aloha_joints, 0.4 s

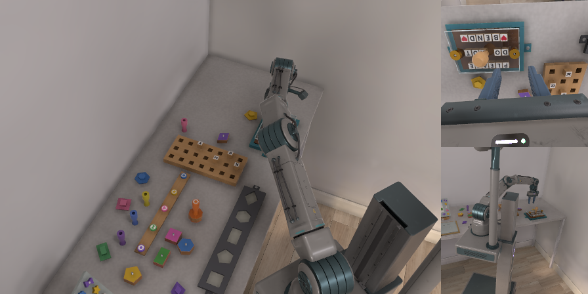R joints 99 67 -48 47 44 80 97, -245 -622 173, 0 1 -100, 77 64 0, 44. Torso joints 576. Base. Camera 612 301 1413, -37 -54 -75, -85 52 5
[1.734, 1.166, -0.839, 0.822, 0.762, 1.393, 1.699, 0.40, 0.576, 0.000, 0.000, 0.000]

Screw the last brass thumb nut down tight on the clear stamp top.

done
